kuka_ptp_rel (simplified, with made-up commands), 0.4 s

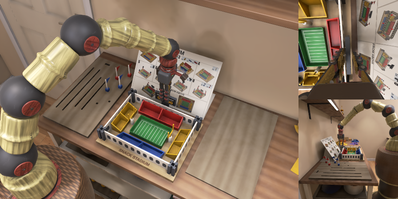R joints 18 27 27 75 0 50 -109, 655 -203 135, 0 0 -100, 100 2 0, 23. Torso joints 280. Base. Camera -91 -569 1085, 55 34 -76, 51 -86 -1

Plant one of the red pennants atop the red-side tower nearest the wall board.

PTP_REL {A1 -0.30, A2 -2.24, A3 -1.04, A4 0.63, A5 0.03, A6 2.65, A7 1.53}
